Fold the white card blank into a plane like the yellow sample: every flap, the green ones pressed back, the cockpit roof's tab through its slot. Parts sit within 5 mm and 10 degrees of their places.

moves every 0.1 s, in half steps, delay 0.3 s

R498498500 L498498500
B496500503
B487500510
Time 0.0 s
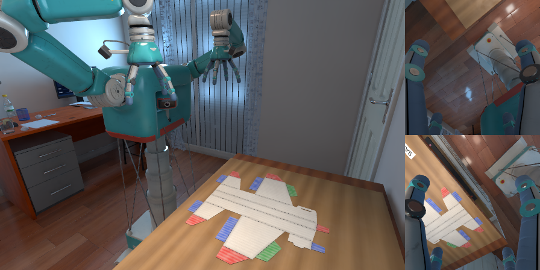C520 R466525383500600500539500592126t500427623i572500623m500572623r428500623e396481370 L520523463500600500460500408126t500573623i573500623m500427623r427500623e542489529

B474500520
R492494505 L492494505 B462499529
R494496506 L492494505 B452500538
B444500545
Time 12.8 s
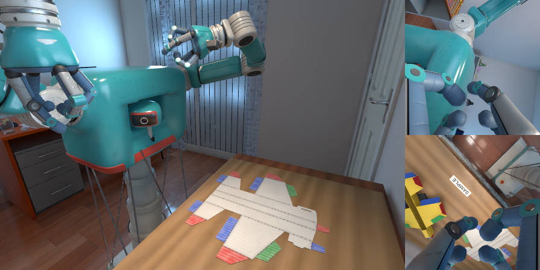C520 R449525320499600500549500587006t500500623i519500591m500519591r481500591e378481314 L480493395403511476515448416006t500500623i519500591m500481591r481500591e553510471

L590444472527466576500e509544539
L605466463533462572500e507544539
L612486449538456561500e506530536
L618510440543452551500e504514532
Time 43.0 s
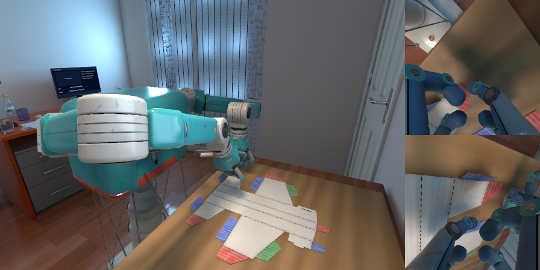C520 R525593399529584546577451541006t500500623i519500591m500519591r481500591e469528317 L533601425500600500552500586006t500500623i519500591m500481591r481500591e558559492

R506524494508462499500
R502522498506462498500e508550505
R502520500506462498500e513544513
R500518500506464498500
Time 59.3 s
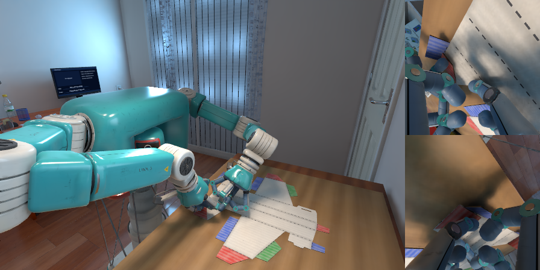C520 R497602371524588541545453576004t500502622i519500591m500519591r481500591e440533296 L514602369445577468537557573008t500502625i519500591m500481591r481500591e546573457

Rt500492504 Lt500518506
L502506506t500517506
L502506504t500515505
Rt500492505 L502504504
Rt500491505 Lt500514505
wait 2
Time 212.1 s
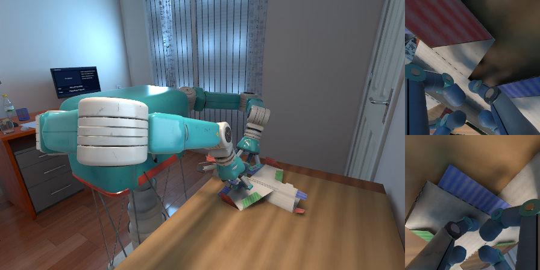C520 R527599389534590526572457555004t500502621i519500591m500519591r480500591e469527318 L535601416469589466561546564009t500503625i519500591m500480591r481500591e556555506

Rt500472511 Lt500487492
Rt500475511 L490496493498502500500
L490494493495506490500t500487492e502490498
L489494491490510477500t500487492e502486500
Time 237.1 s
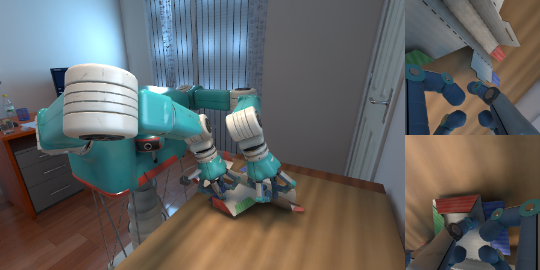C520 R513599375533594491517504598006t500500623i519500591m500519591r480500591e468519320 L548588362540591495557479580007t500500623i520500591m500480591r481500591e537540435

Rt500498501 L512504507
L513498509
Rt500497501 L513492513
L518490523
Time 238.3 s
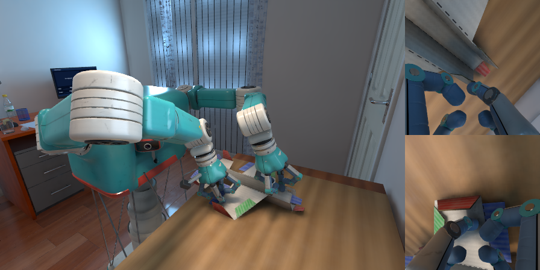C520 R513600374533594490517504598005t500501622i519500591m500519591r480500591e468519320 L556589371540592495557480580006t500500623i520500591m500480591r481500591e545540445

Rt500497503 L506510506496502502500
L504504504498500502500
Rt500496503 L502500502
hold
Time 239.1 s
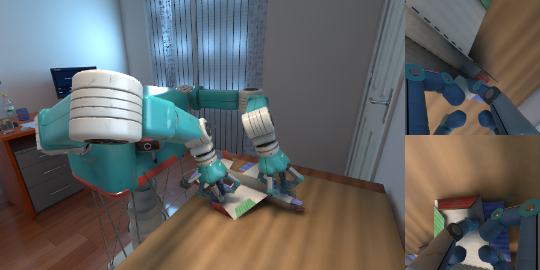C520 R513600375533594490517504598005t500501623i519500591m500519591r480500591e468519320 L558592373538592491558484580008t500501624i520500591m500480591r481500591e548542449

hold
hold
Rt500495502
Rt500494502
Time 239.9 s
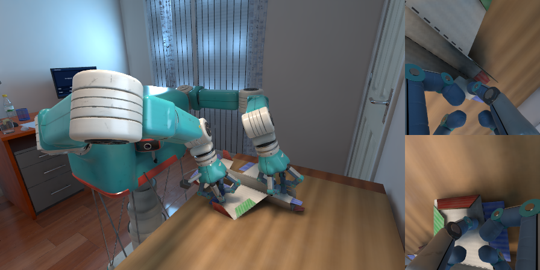C520 R513600375533594490517504598006t500500622i519500591m500519591r480500591e468519320 L558592373538592491558484580006t500500623i520500591m500480591r481500591e547542449

hold
hold
R500498506
R501484512502502502500t500495503
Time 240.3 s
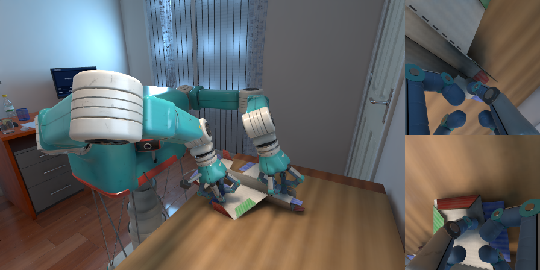C520 R513600375533594490517504598006t500500622i519500591m500519591r480500591e468519320 L558592373538592491558484580006t500500623i520500591m500480591r481500591e547542449

R503476520505510508500e507484517 Lt500501501
R502472528507520513500t500502499
R503468538509526515500t500504498
R503466542511528517500
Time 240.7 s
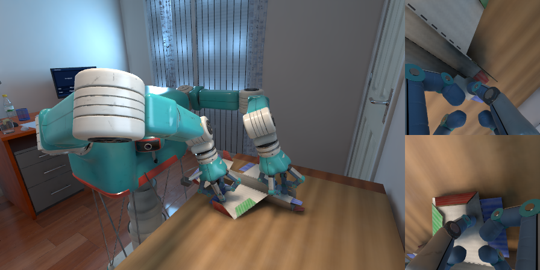C520 R514598377530595491520503598010t500496625i519500591m500519591r480500591e469517322 L558592373537592491558484580006t500500623i520500591m500480591r481500591e547542449

R503460548511528517500
R503460550509528517500
R503462548509528517500 Lt500500499
R503466544509528515500
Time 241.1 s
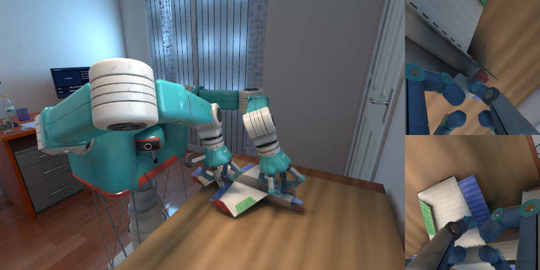C520 R514591386517598493539500592007t500500623i519500591m500519591r480500591e473515329 L558592373537592491558484580007t500501624i520500591m500480591r481500591e547542449

R503468538509526515500 Lt500499499
R502474532509524515500
R501486518505516510500
R500494506
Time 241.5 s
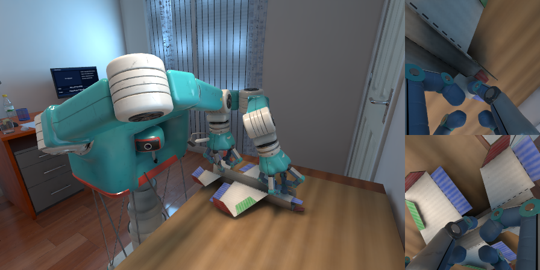C520 R515584395504600497558500582006t500500623i519500591m500519591r480500591e477514336 L558592373537592491558484580007t500500623i520500591m500480591r481500591e547542449

Lt500500501
hold
hold
R498498500
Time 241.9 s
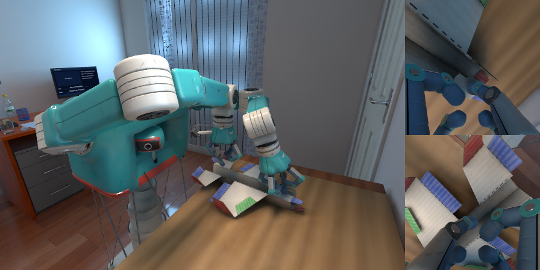C520 R515582398499600499563501577006t500500623i519500591m500519591r480500591e478514337 L558592373537592491558484580006t500500623i520500591m500480591r481500591e547542449

Rt500498501i501500503m500501502r499500503
Rt500481506i512500519m500507516r489500519 Lt500501500
Rt500455507i540500530m500526531r461500530
Rt500441501i563500520m500545529r436500519
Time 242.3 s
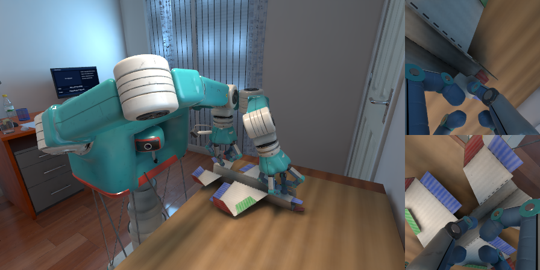C520 R515582397499600499563501578007t500499623i519500591m500519591r480500591e478514337 L558592373537592491558484580006t500500624i520500591m500480591r481500591e547542449

Rt500449495i561500502m500542516r437500500
Rt500468492i540500489
Ri519500489m500514499r482500490
Rm500507499r493500494
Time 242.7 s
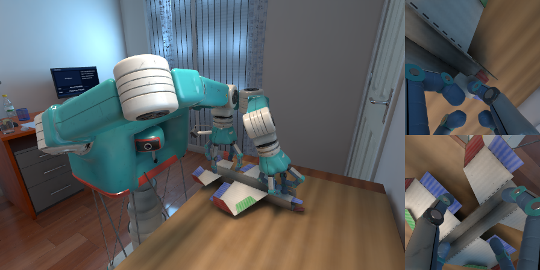C520 R515582397499600499563501578104t500442628i577500620m500559625r423500619e478514337 L558592373537592491558484580007t500500623i520500591m500480591r481500591e547542449

hold
R502500504t500509500i503500497m500492499 Lt500500499
R507504511t500513500m500488499
R511508517t500512500i501500499m500490499r499500500e509502519
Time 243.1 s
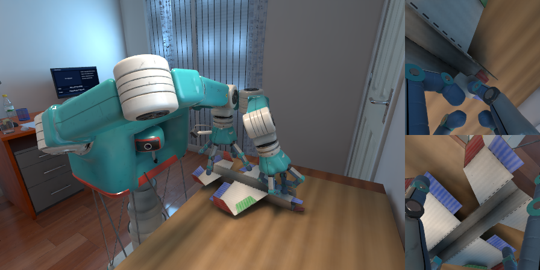C520 R515582397499600499563501578126t500428623i595500610m500573624r405500609e478514337 L558592373537592491558484580007t500500623i520500591m500480591r481500591e547542449

R513510519t500508499m500490499 Lt500499500
R513512517t500506500m500488500
R513516517t500505500m500488500
R509518515t500505500m500488500
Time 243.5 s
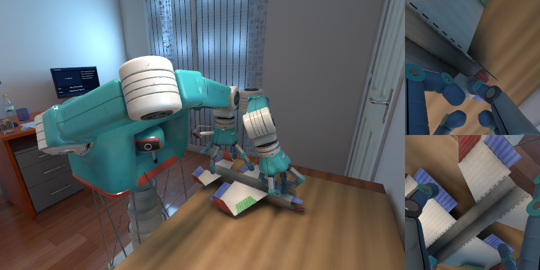C520 R517584400499600499563501578104t500442623i594500610m500559623r403500608e479515341 L558592373537592491558484580007t500500623i520500591m500480591r481500591e547543449

R507516511t500506500m500495500
R504516506t500507500m500496500
R502516504m500499500 Lt500500501
R500518502i501500499m500487499r501500501 Lt500501501
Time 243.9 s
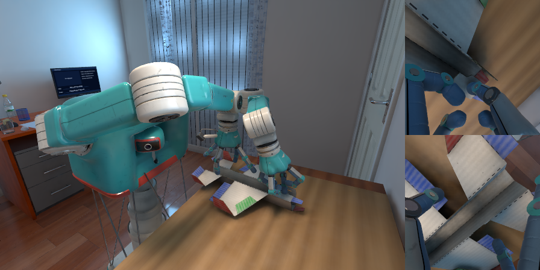C520 R520588403499600499563501578085t500448623i594500610m500546623r404500608e482518344 L558592373537592491558484580006t500499623i520500591m500480591r481500591e547543449

R500518502t500498500i502500498m500499500r500500499
R498518502t500503500m500501500
R498516502i503500497r499500499
R498514500t500505500i502500498m500499500
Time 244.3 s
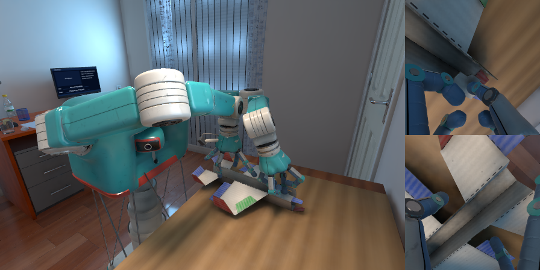C520 R520593404499600499563501578074t500453623i594500611m500540623r404500609e483521345 L558592373537592491558484580006t500500624i520500591m500480591r481500591e547543449

R500512500t500501500m500497500r498500498
R500510500t500509499i501500499m500485498r499500499
R500508498t500503500i502500498m500498500r498500498
R500508498t500511498i501500499m500486497r499500499 Lt500500499
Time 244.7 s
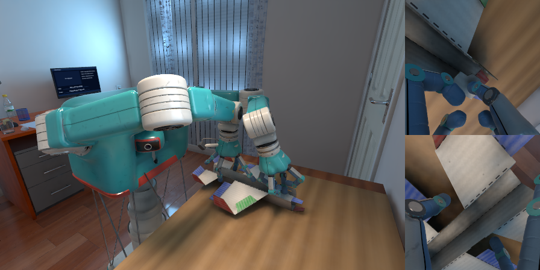C520 R520596404499600499563501578072t500456623i594500611m500542623r405500610e484523345 L558592373537592491558484580007t500500624i520500591m500480591r481500591e547543449

Rt500502500i503500497m500501501r498500498
Rt500506499i503500498m500492499
R498498502t500499501i502500498m500505502r497500497
Ri503500497m500504501
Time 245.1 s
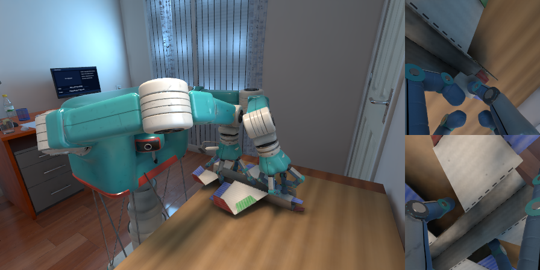C520 R520598403499600499563501578053t500465622i593500612m500531622r407500611e484524345 L558592373537592491558484580006t500500623i520500591m500480591r481500591e547543449

Rr498500498
R500498500
R500496500t500507500m500492500r497500497 Lt500499500
R500492502t500512500m500488500 L500496504
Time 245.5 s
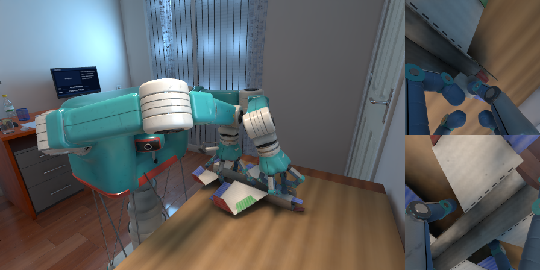C520 R520598403499600499563501578057t500465623i595500609m500535623r407500611e484524345 L558592373537592491558484580006t500500623i520500591m500480591r481500591e547543449

R500490502500498500500t500512500m500488500 L502496506t500500501
Rt500505500m500496500 L502496506
R500496502t500503498i498500502m500494497r498500498 L502494506
Rt500502498i495500504m500494497r501500500 L502494506
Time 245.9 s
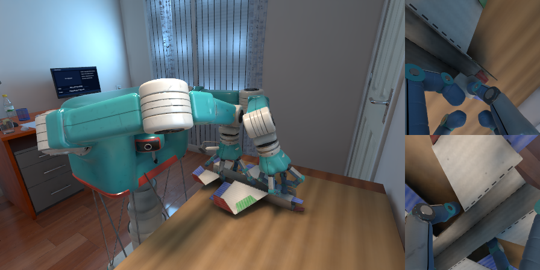C520 R521598404499600499563501578039t500474623i596500608m500526624r408500612e484524345 L559592374537592491558484580006t500500623i520500591m500480591r481500591e548542449

Rt500506498i495500504m500491497r502500502 L502494506
R500496502t500505499i495500504m500494499r502500501 L502494506
Ri495500504r501500501 L502496504
R500498504i495500504 L502496504
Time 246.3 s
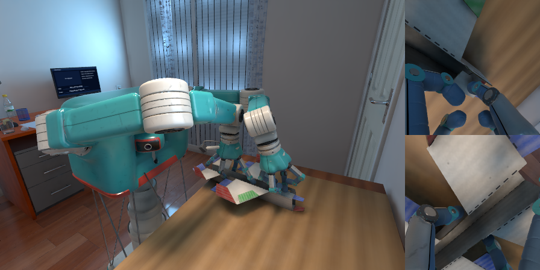C520 R521597404499600499562501578030t500478622i593500611m500521621r410500614e484524345 L559592375537592491558484580006t500500624i520500591m500480591r481500591e548542450

Ri494500504m500496499r503500502
Ri495500504r501500501
Rt500503499i496500503
Rr501500500
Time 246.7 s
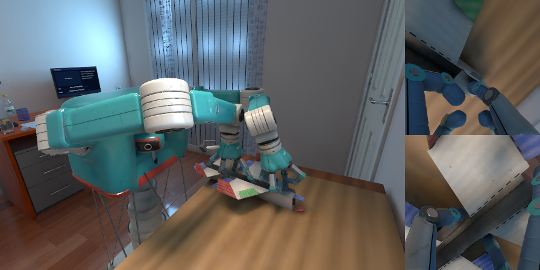C520 R521597404499600499562501578027t500479622i587500616m500520622r412500615e484524345 L560591375537592491558484580006t500500624i520500591m500480591r481500591e549542451

Ri501500499r501500500
Rm500495498
Ri502500499r503500502
Ri499500500r505500503
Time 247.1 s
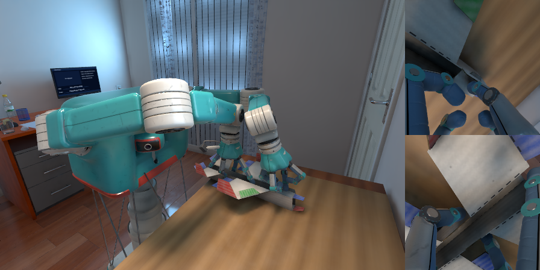C520 R521597404499600499562501578027t500480622i584500618m500519622r414500616e484524345 L560591375537592491558484580006t500500624i520500591m500480591r481500591e549542451

Ri499500501
L498496502
hold
Ri502500498 L498496502
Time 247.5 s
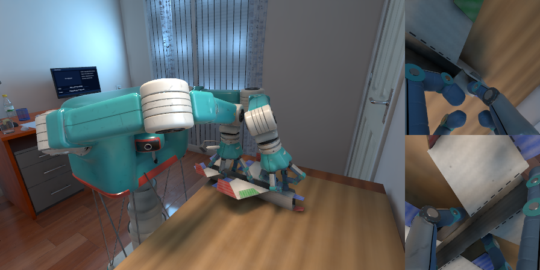C520 R521597404499600499562501578027t500479622i584500618m500519622r417500618e484524345 L560591375537592491558484580006t500500624i520500591m500480591r481500591e549542451

hold
hold
L504492498501498510500
L512490495501498520500
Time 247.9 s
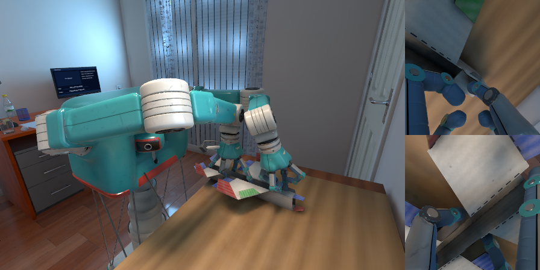C520 R521597404499600499562501578027t500479622i584500618m500519622r418500619e484524345 L560591375537592491558484580006t500500624i520500591m500480591r481500591e549542451

L517490489502500522500
L519492485504502522500
L523492480502502526500
L525494480500504530500
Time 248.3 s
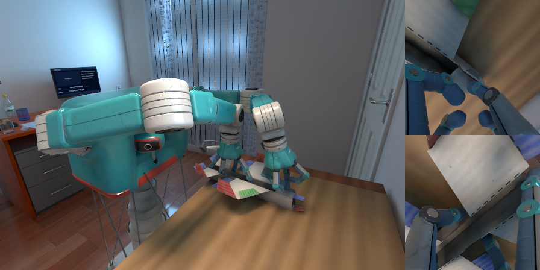C520 R521597404499600499562501578027t500479622i583500619m500519622r418500619e484524345 L562590374527596493559490580006t500500624i520500591m500480591r481500591e548542450

L515496487499502520500
hold
hold
L500498502
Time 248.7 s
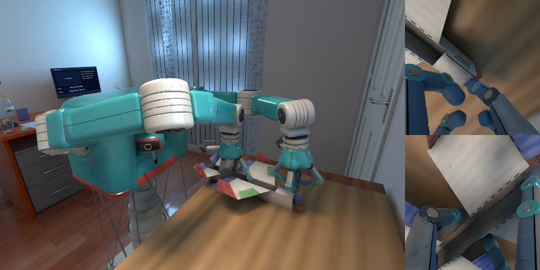C520 R521598404499600499562501578027t500479622i583500619m500519622r418500619e484524345 L566590370508599493562500579006t500500624i520500591m500480591r481500591e544543444

L502500500500500502500
L509506493495502514500
L513512487488504527500
L511518491484502529500
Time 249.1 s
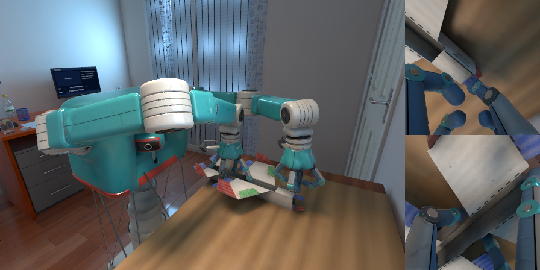C520 R521597404499600499562501578027t500479622i583500619m500519622r418500619e484524345 L567590370508599493562501579006t500500624i520500591m500480591r481500591e544543443

L504518498484500525500
L500518504487500517500
L493516508491500509500
L489514509
